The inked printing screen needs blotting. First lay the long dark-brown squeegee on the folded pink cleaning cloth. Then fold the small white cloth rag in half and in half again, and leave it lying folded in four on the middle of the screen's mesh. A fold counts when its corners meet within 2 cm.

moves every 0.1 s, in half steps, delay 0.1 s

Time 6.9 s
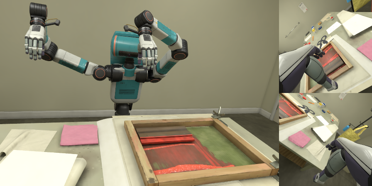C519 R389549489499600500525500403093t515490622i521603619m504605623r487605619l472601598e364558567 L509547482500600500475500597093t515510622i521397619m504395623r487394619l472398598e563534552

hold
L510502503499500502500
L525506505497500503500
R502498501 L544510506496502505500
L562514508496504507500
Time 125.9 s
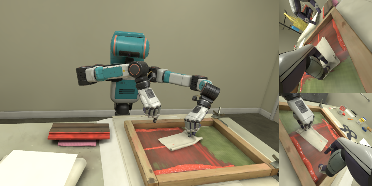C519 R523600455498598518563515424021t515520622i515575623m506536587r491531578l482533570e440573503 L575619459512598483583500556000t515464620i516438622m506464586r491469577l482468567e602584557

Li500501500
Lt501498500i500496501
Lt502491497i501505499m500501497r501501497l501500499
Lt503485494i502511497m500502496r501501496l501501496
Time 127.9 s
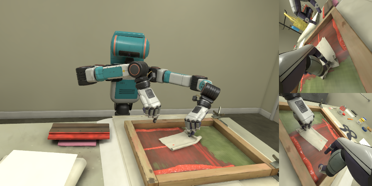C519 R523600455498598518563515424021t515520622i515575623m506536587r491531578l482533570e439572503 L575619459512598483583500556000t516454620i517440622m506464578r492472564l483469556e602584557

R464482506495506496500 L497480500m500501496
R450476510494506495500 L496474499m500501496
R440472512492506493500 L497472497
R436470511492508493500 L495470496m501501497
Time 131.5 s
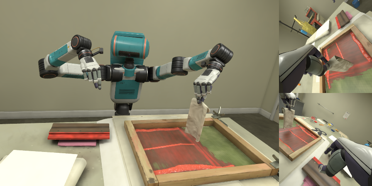C519 R462572464524596488541479411021t515520622i515575623m506536587r491531578l482533570e380575528 L575573450512598483582499557000t516454620i517440622m507467571r492472564l483469556e565556538

hold
hold
R497498503 L497500500
hold
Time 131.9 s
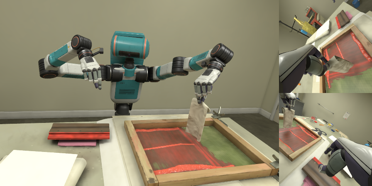C519 R462572464524596488541479411021t515520622i515575623m506536587r491531578l482533570e380575528 L575573450512598483582500557000t516454620i517440622m507467571r492472564l483469556e565556538

L499498502
hold
hold
hold
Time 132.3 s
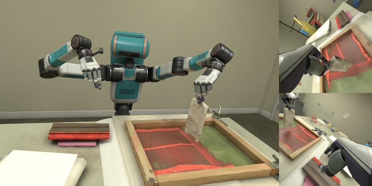C519 R461572464524596488541479411021t515520622i515575623m506536587r491531578l482533570e380575528 L575573450512598483582499557000t516454620i517440622m507467571r492472564l483469556e565556538

hold
hold
hold
hold
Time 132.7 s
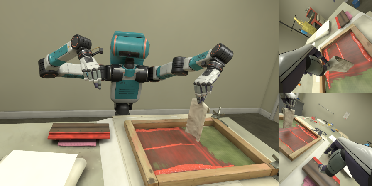C519 R461572464524596488541479411021t515520622i515575623m506536587r491531578l482533570e380575528 L575573450512598483582499557000t516454620i517440622m507467571r492472564l483469556e565556538

hold
hold
hold
R500498503
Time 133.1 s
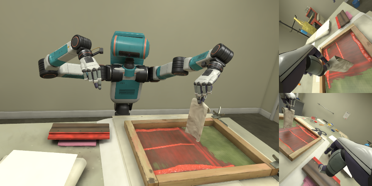C519 R462572464524596488541479411021t515520622i515575623m506536587r491531578l482533570e380575528 L575573451512598483582499557000t516454620i517440622m507467571r492472564l483469556e565556538

hold
L497500500
Le490498497
Re497496503
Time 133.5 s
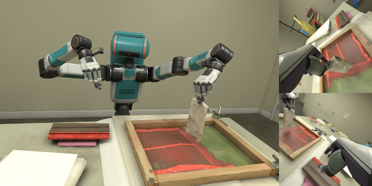C519 R461572464524596488541479411021t515520622i515575623m506536587r491531578l482533570e380575528 L575573450512598483582500557000t516454620i517440622m507467571r492472564l483469556e564556538

Le500500500
L499498502e513500503
L502498501e523504507
hold
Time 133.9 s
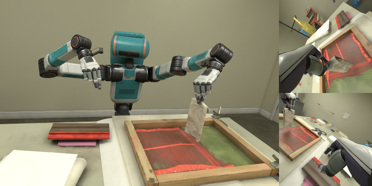C519 R461572464524596488541479411021t515520622i515575623m506536587r491531578l482533570e380574529 L575573450512598483582500557000t516454620i517440622m507467571r492472564l483469556e565556538

hold
L499498502
hold
hold
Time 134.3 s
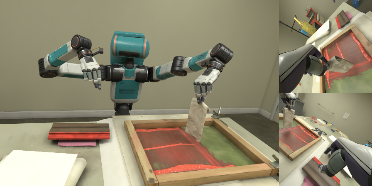C519 R461572464524596488541479411021t515520622i515575623m506536587r491531578l482533570e380574529 L575573450512598483582500557000t516454620i517440622m507467571r492472564l483469556e565556538

hold
hold
hold
hold
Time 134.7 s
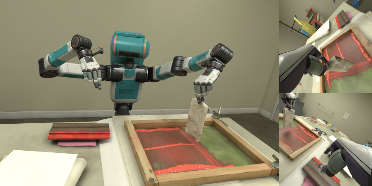C519 R461572464524596488541479411021t515520622i515575623m506536587r491531578l482533570e380574529 L575573450512598483582499557000t516454620i517440622m507467571r492472564l483469556e565556538

hold
hold
hold
hold
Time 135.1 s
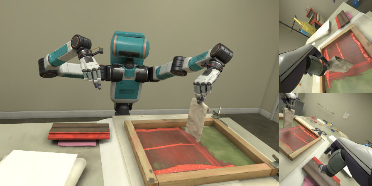C519 R461572464524596488540479411021t515520622i515575623m506536587r491531578l482533570e380574529 L574573450512598483582500557000t516454620i517440622m507467571r492472564l483469556e565556538

hold
hold
hold
hold
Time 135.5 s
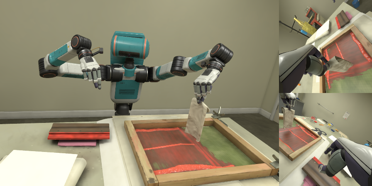C519 R461572464524596488540479411021t515520622i515575623m506536587r491531578l482533570e380574529 L574573450512598483582499557000t516454620i517440622m507467571r492472564l483469556e565556538

hold
R500498500
hold
hold
